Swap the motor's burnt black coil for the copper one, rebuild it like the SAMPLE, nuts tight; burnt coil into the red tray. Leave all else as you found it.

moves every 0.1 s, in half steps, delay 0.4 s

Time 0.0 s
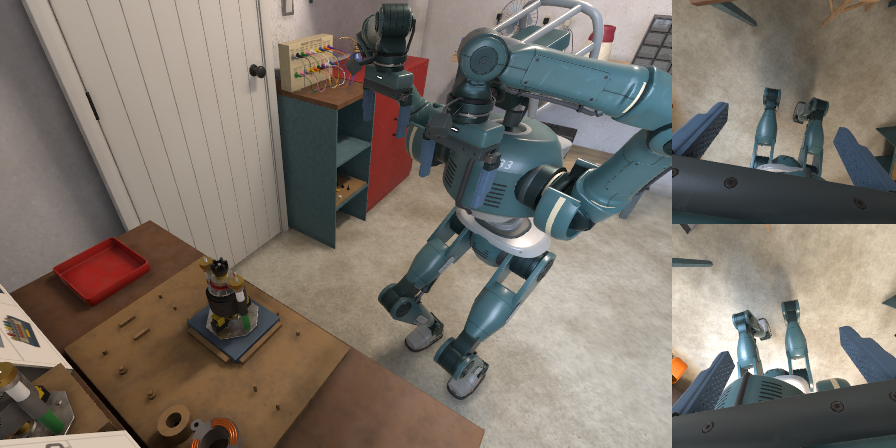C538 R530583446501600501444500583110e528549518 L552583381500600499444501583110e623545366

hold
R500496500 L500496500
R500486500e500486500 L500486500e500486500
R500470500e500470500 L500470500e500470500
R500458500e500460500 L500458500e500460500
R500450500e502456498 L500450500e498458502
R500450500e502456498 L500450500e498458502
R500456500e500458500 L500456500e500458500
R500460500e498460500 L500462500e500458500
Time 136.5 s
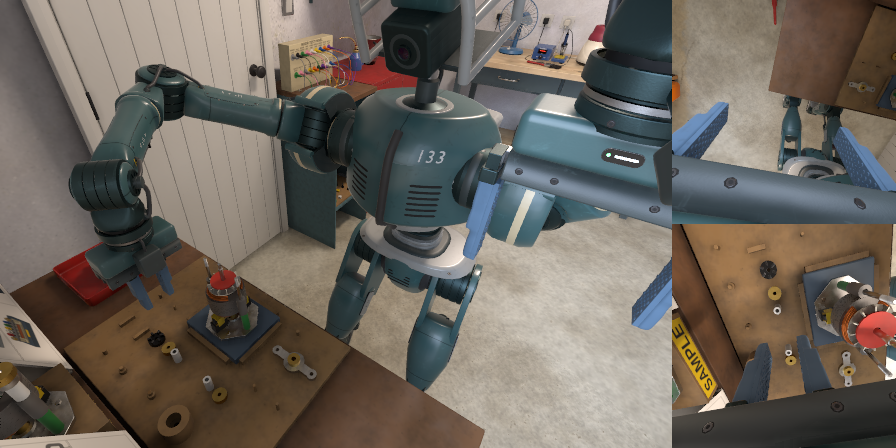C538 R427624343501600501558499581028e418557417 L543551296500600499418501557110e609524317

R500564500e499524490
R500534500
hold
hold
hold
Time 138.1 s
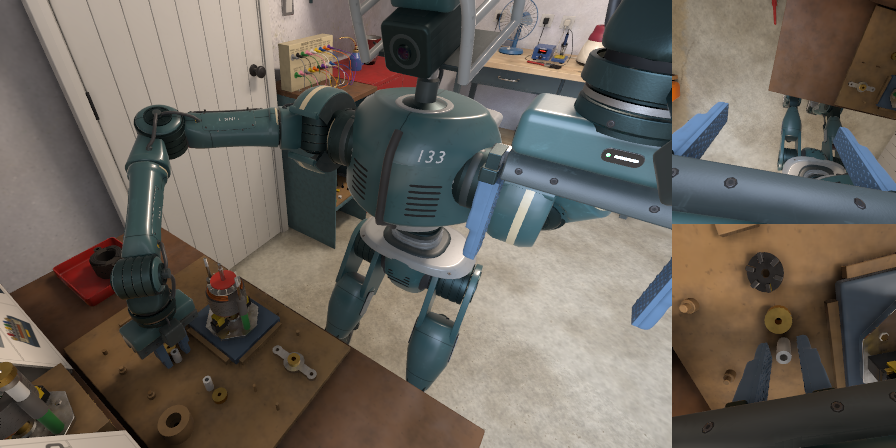C538 R427656343500600500558500581028e417572411 L543551296500600499418501557110e609524317

hold
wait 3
R500470500
R500436500
R500410500
R500400500
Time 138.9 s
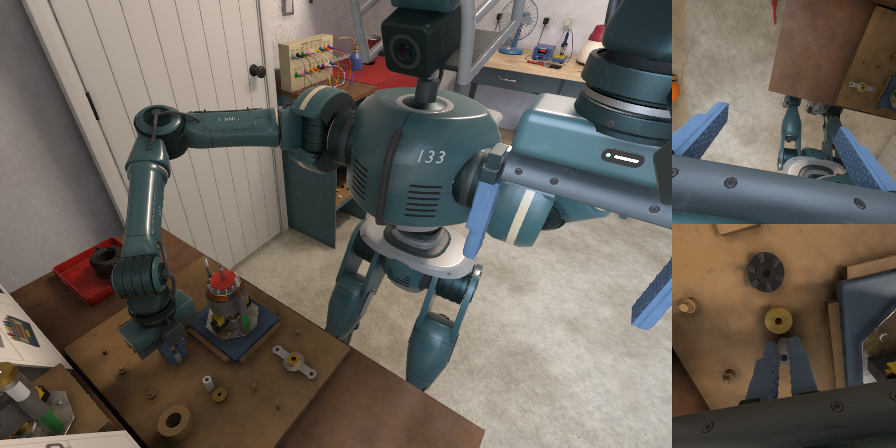C538 R427656343500600500558499582012e417572411 L543551296500600499418501557110e609524317

R498392500e505454514
R500392502e507452515
R505396510e506456521
R512402523e506460527
R524422548500502500500e503468544
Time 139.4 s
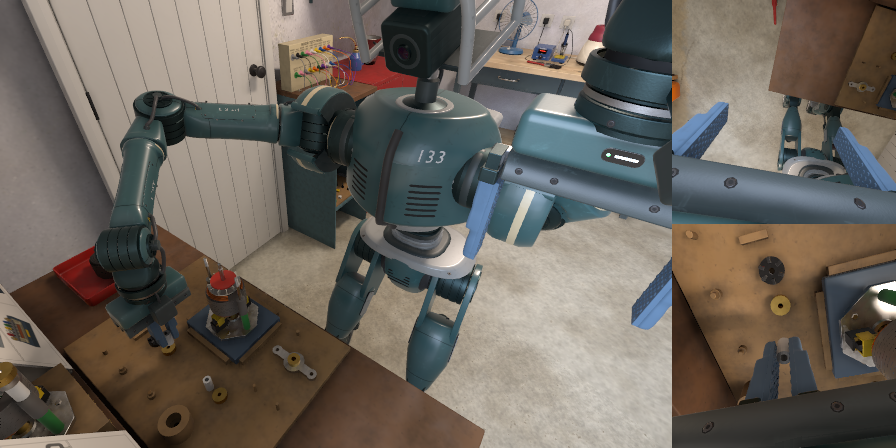C538 R427636342500600500558500582012e417562416 L543551296500600499418501557110e609524317

R537446571
R545474588
R547494590
R538502575
R528504554
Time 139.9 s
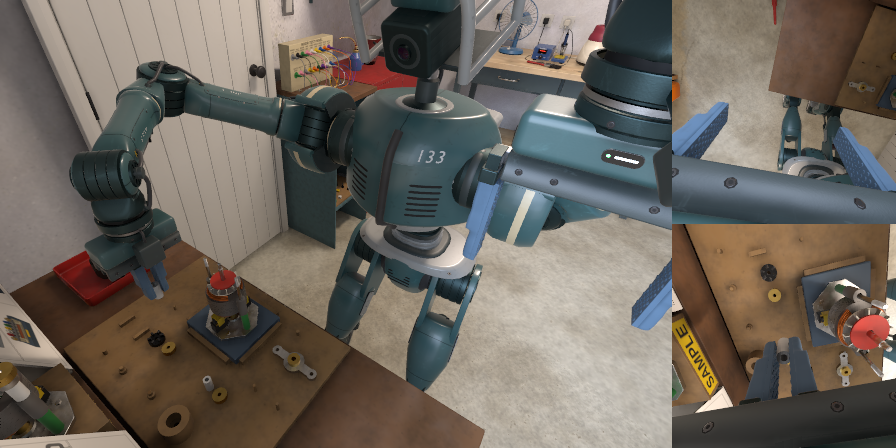C538 R430611350500600500558500581012e418553427 L543551296500600499418501557110e609524317

R516504529
R505502510
hold
hold
hold
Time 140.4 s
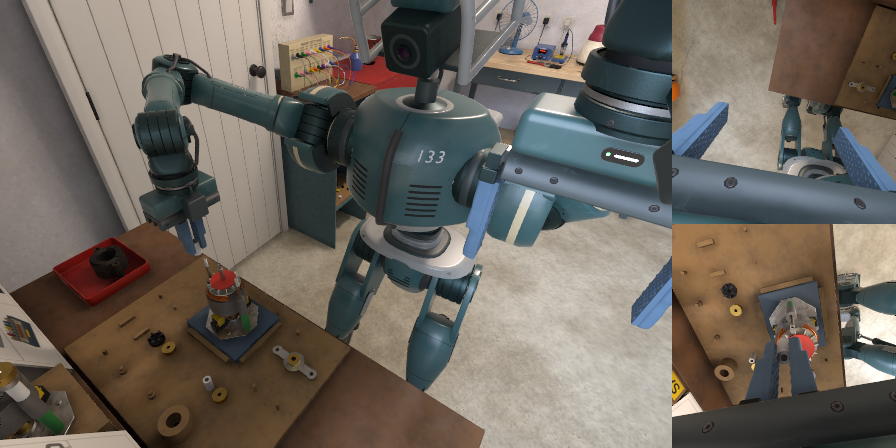C538 R440609370500600500558500581012e417556441 L543551296500600499418501557110e609524317

R500514498504500496500
R500526498508498495500e499498486
R498528500
R500524500
R500526500
R498526498
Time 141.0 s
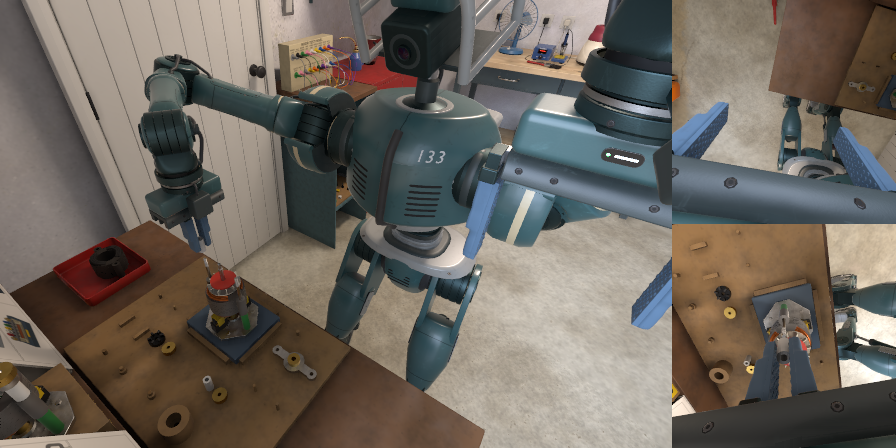C538 R441611370502600503558497581012e417556440 L543551296500600499418501557110e609524317

R498524498
R498524498
R500526500496500502500
R500530502492500505500
R500530502
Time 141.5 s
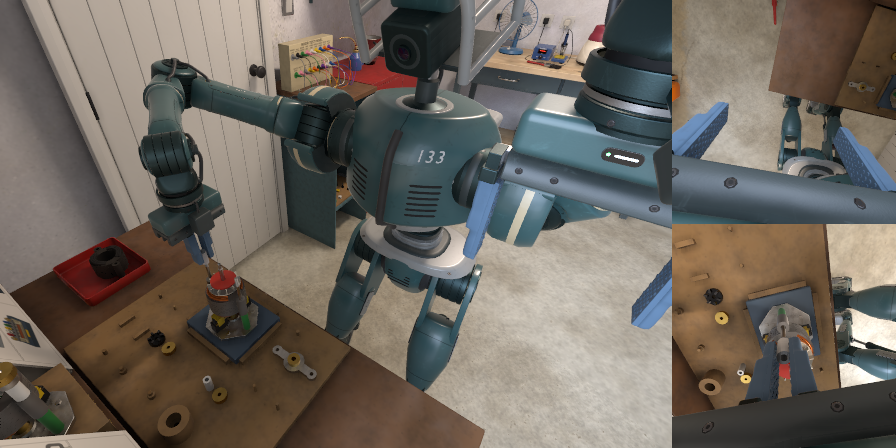C538 R440618370503600504557495582012e416558439 L543551296500600499418501557110e609524317

R502528502
R502524500
R500518500
hold
R500502500
